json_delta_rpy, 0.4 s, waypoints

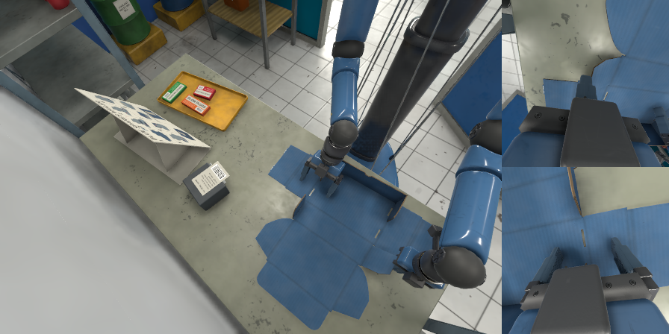R 476 -83 20, 44 -2 -90, -5 -100 0, 94. L 582 228 56, 0 -7 -100, -4 -100 7, 0. Base. Camera 791 -15 820, -28 -34 -90, -57 81 -13

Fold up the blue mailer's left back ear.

{"right": {"position": {"x": -1.4, "y": -1.8, "z": -16.2}, "rotation": {"roll": 0.0, "pitch": 0.0, "yaw": -0.1}}, "left": {"position": {"x": 0.2, "y": -38.1, "z": 14.1}, "rotation": {"roll": -8.0, "pitch": 0.6, "yaw": 0.1}, "grip": 0.01}, "base": {"forward": 0.0, "left": -0.1, "turn_left": 0.0}}
